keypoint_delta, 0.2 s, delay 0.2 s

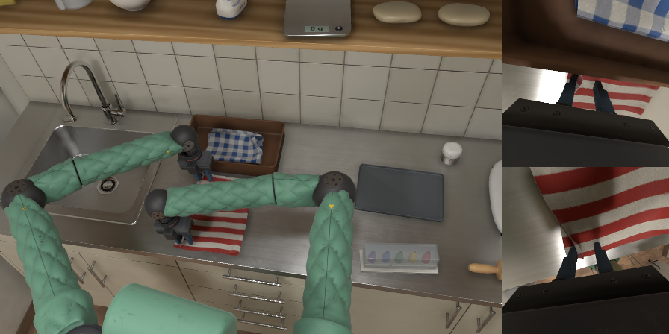R -343 1328 750, 15 99 -3, 97 -16 -19, 32. L -292 1328 996, 15 99 -4, 97 -15 -20, 32. Base. Camera 1351, -8 79 61, 100 10 0

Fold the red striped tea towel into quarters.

R495455500500499499500499501 L491455496501501503501501500 B500500500
